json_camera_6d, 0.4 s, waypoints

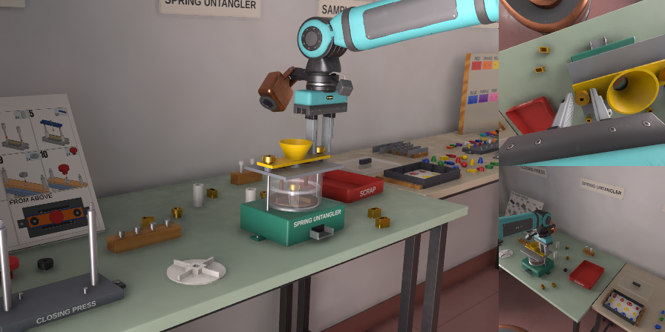R 147 -40 1202, -1 97 23, -79 13 -60, 31. Camera 396, 2 -97 -23
{"arm": {"position": [0.147, -0.040, 1.202], "rotation": [0.617, 0.185, -0.765, -0.787, 0.129, -0.604], "gripper": 0.031}}

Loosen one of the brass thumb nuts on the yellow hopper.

{"arm": {"position": [0.147, -0.039, 1.202], "rotation": [-0.369, 0.203, -0.907, -0.929, -0.097, 0.356], "gripper": 0.031}}
